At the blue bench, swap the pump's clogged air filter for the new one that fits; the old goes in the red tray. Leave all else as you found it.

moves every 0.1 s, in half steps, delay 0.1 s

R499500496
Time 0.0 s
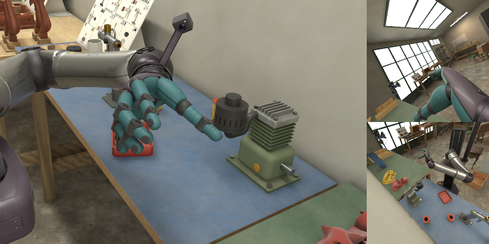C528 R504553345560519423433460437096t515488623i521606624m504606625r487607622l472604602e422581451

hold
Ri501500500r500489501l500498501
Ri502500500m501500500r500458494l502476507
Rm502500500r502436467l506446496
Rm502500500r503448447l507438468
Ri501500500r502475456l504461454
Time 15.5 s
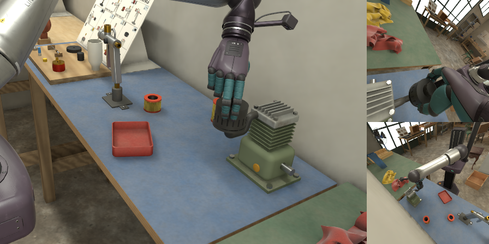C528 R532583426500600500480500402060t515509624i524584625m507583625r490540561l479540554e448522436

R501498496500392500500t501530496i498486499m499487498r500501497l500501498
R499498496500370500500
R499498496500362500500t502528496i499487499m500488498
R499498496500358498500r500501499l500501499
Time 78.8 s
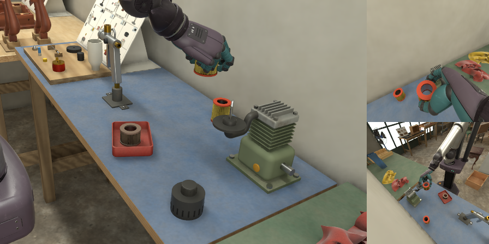C528 R520568448516578561597500475046t515514624i523575626m506576626r490543556l478542551e417482392

R562510377500530500500
R555524396500524500500
R538544427500518500500
R522560455
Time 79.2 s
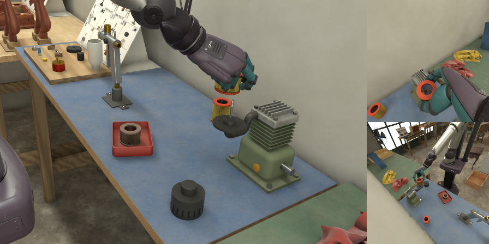C528 R530570430525578558592501460046t515514624i523575626m506576626r490543556l478542551e421481389

R509564479
R502558491
R499540496
R500522498
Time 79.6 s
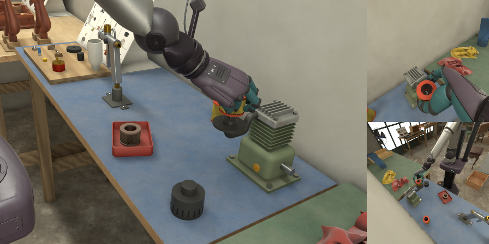C528 R532580426527578557590500457046t515514624i523575626m506576626r490543556l478542551e431481387

hold
hold
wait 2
R498500499
R498502499
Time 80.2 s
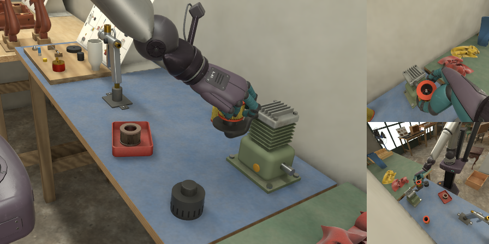C528 R532582426527578557590500457046t515514624i523575626m506576626r490543556l478542551e433481387

R498504500
R498508500
R500510498t499518497i500492498
R500512498
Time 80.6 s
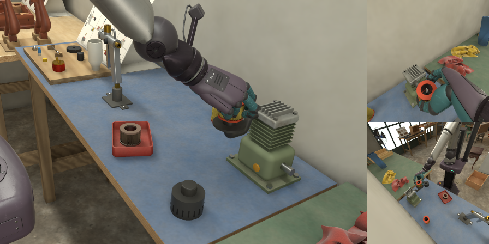C528 R532583426527578557590500457046t515514624i523575626m506576626r490543556l478542551e434482388

R500512498
R498514499
R500514498
R500514498
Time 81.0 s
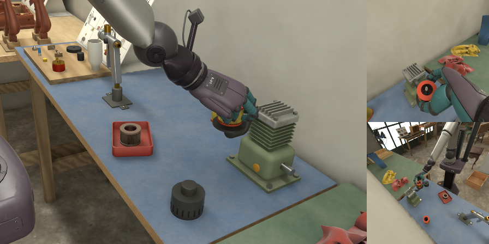C528 R532585426527578557590500457046t514514624i524574625m506576626r490543556l478542551e436482388

R500514498
R498514499
R497514497t502518497i499493499
R500498498
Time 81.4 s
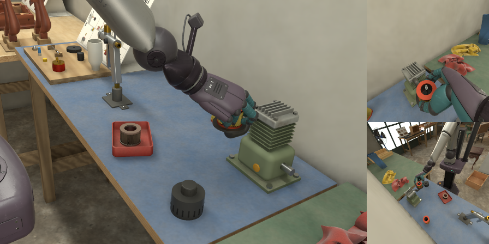C528 R532587426527577557590500457046t515514624i525574625m507576625r490543556l478542551e438482388

hold
hold
hold
hold
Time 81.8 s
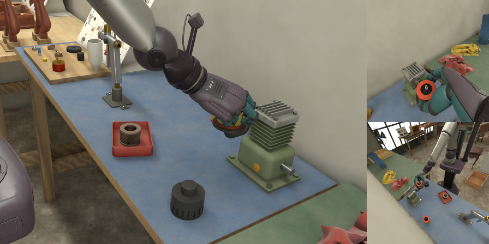C528 R532587426527578557590500457046t516514624i524574625m506576625r490543556l478542551e437482388

hold
Rt499513498i499495499m500493498
R497498497t500504500i500499500m500498500
Rt500499500i500501500m500501500
Rt500497500i500504500m500503500
Rt500495500i500507500m500506500
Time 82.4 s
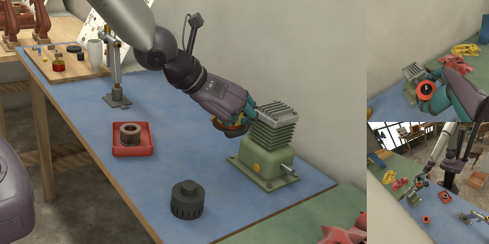C528 R532587426527578557590500457048t516513624i524575625m506577626r490543556l478542551e437482388

Rt500490500i500512500m500512500r500499502l500500503
Rt500494500i500509500m500509500r500498506l500499504
Rt500498500m500505500r500498505l501497506
Rr500497504l500498503
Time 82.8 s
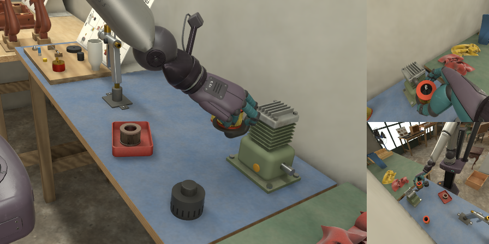C528 R532587426527578557590500457067t515505624i524586625m507587626r490542558l478542553e437482388

R500500498m500499500r500498503
R500496498498498500500r500499503l500500502
R500486498496492501500
R501472498492484502500i499500500
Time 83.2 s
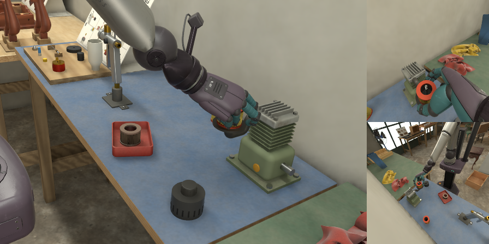C528 R532587426526578557591500458066t515506624i524587625m507587626r490539564l478540557e437482388

R502454500490472502500r500501501l501500501
R504442499486464503500r500501501
R503438495484462504500r500501501
R500440492484462504500r500500501l500499501
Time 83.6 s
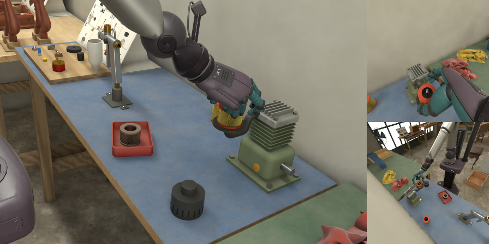C528 R532580427517581556596500471066t515506624i523587625m507587626r490540565l479540559e436480381

R498446490484464502500t500495500i500505500m500506500e492492436
R493456487485460499500t500491500i500509500m500509500e493494446
R488466486486456495500
R485478481487452491500
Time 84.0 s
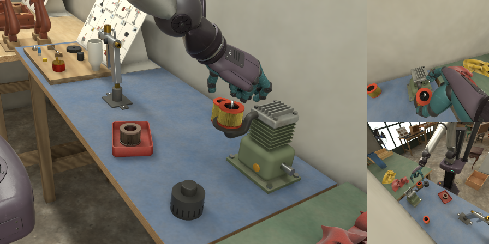C528 R531573425505586550600499491079t515500624i523594625m507594626r490540566l479539560e435479370

R482486476489450488500
R481490472488450486500
R478494470488448486500
R478496468488448486500
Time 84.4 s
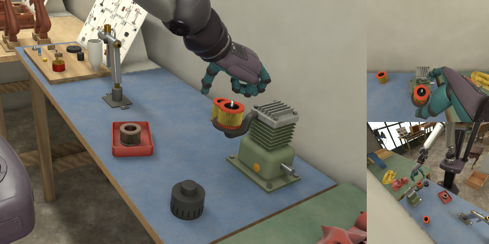C528 R528571421497590544598494518084t515497624i523596625m507596626r490540566l479539560e435479363

R478498468488448486500
R475498467488450486500
R476498469488450486500
R476498469489450488500
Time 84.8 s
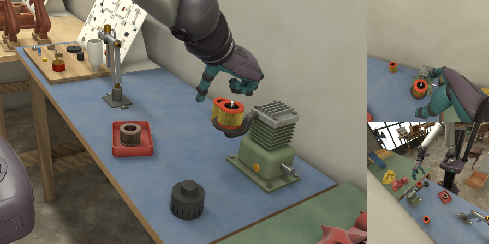C528 R525571416493593537589489545084t515497624i523596625m507596626r490540566l479539560e435479360

R476500471489450488500
R478502470489450488500
R479504472489448488500
R479508474486448487500
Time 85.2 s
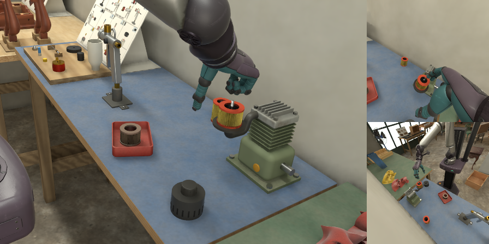C528 R521571411490595528572487568084t515497624i523596625m507596626r490540566l479539560e436479358

R480510476487450489500
R480514476488450486500
R479520474489450488500
R477538473489450488500
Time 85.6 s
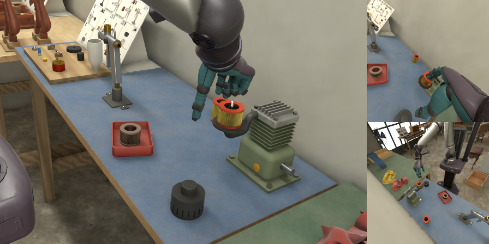C528 R518573407490598519550488586084t515497624i523596625m507596626r490540566l479539560e439480356

R477556473487450489500
R477576475487450489500
R480590478486450487500
R484600483488450486500
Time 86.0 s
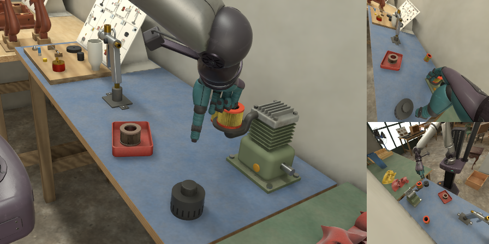C528 R515582403493599510524492597084t515497624i523596625m507596626r490540566l479539560e445482353

R484602485488450486500
R487590489489456490500
R489572490492464492500
R492546494494476493500
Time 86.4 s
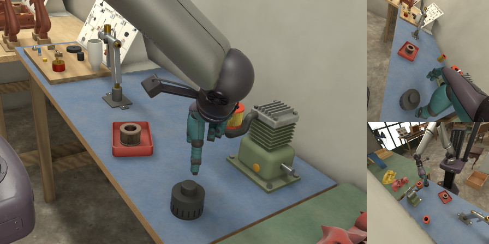C528 R513597400498600502498498600084t515497624i523596625m507596626r490540566l479539560e456487348

R495526495
hold
hold
hold
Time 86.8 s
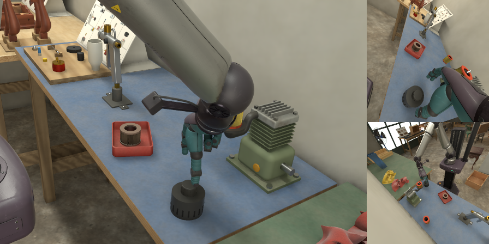C528 R512602400500600500490500599084t515497624i523596625m507596626r490540566l479539560e461489347

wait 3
R496498501
hold
hold
R498500500
R498500500
hold
hold
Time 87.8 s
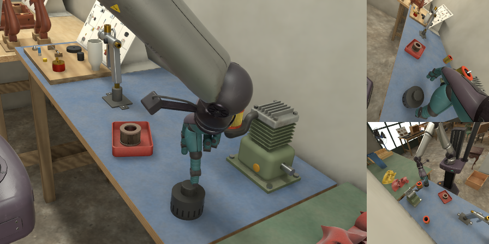C528 R512602400500600500490500599084t515497624i523596625m507596626r490540566l479539560e461489347

R498514499
R497532497
R497556495
R496570493
R495574495
